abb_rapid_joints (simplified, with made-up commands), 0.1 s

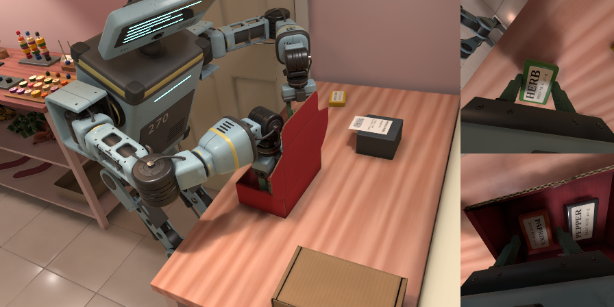R joints 110 18 -85 90 84 -93 72, 512 -41 905, 0 0 -100, -1 100 0, 72. L joints 114 68 -91 123 87 -87 4, 419 311 904, 1 -1 -100, 78 63 0, 58. Torso joints 404. Base. Camera 1003 -760 1672, -53 61 -59, 81 56 -15
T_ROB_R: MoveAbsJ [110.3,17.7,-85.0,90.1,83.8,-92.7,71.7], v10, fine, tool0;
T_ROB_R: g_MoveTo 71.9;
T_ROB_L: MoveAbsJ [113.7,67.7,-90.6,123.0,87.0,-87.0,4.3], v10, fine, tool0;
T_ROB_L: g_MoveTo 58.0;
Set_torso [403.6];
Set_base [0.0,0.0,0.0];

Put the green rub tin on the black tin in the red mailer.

T_ROB_R: MoveAbsJ [114.2,17.9,-82.1,90.2,87.7,-96.8,71.7], v300, fine, tool0;
T_ROB_L: MoveAbsJ [120.3,66.1,-88.4,122.4,93.7,-93.2,6.3], v400, fine, tool0;
T_ROB_L: g_MoveTo 51.2;
Set_torso [405.9];
